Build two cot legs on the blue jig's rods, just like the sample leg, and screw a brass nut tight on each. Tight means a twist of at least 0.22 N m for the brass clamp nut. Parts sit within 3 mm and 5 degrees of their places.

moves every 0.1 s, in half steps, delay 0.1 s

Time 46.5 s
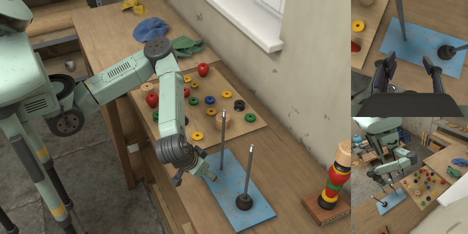C543 R509716426537585537571499430066e475647493

R462494602501458502500
R468494602501460502500
R473494605503460501500
R478492605503460501500
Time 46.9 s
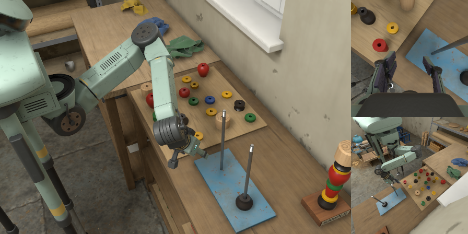C543 R501714447525585546588499453066e464644507

R479494605501460502500
R482492606500462500500
R482492606500462500500
R481494604502462499500e433504551
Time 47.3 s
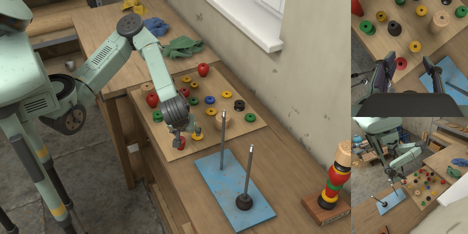C543 R497713467512586550597500477066e453643517

R483506597503466501500
R485518586501474502500
R492526562500484500500
R497528535
